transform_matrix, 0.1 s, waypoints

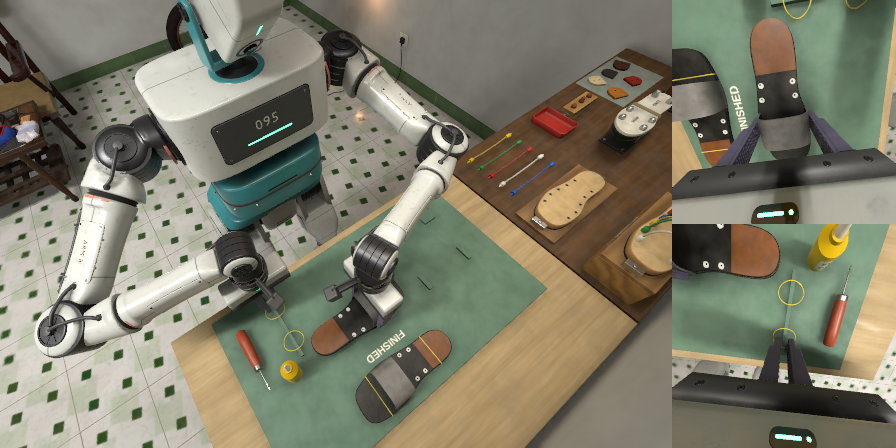R 325 -174 58, 0 0 -100, -1 -100 0, 12. L 463 9 45, 0 0 -100, -100 1 0, 83. Base. Camera 628 -162 781, -46 28 -85, 59 81 -5
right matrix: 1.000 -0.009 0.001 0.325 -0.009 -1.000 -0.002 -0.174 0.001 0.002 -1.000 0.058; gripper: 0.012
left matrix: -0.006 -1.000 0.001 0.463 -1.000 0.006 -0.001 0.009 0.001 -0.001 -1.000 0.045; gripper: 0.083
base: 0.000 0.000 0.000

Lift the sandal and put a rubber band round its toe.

right matrix: 1.000 -0.009 0.002 0.325 -0.009 -1.000 -0.002 -0.174 0.002 0.002 -1.000 0.058
left matrix: -0.018 -1.000 0.001 0.462 -1.000 0.018 -0.003 0.010 0.003 -0.002 -1.000 0.063; gripper: 0.073
